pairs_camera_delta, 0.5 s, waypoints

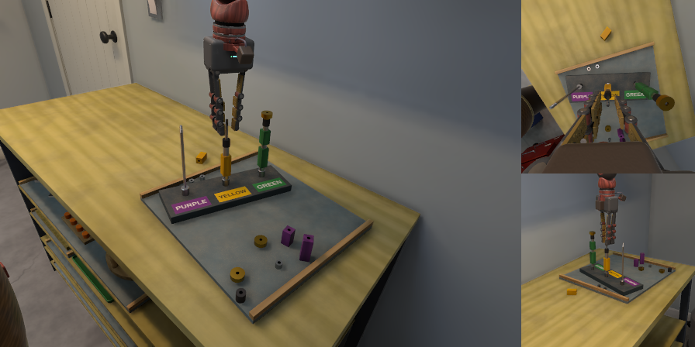R -76 -116 706, -8 83 54, 87 -21 44, 27. Base. Camera 496, 8 -83 -54

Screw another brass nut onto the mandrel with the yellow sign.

position x=+30 y=+33 z=-46 rotation rx=+0.1 ry=-0.7 rz=-0.4 grip=+9 | base forward=+0 left=+0 turn_left=+0.0
